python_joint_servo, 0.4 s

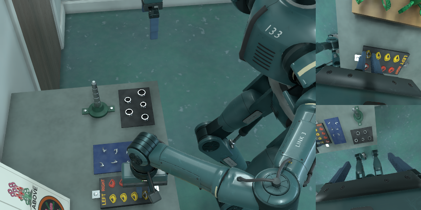R joints 105 26 -69 96 -72 115 -103, 406 -91 313, 0 0 -100, 0 -100 0, 110. L joints 86 50 -98 94 -94 79 -53, 488 262 24, 1 0 -100, 99 -13 0, 15. Torso joints 332. Base. Camera 562 753 978, -14 -63 -77, -98 20 1
right.servo_j([1.830, 0.454, -1.202, 1.676, -1.260, 2.011, -1.805])
right.gripper.move(0.110)
left.servo_j([1.506, 0.876, -1.716, 1.646, -1.634, 1.378, -0.917])
left.gripper.move(0.015)
torso.move(0.332)
base.move(0.000, 0.000, 0.000)

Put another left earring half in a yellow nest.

right.servo_j([1.829, 0.454, -1.202, 1.675, -1.261, 2.011, -1.806])
left.servo_j([1.525, 0.853, -1.703, 1.636, -1.617, 1.406, -1.004])
left.gripper.move(0.019)
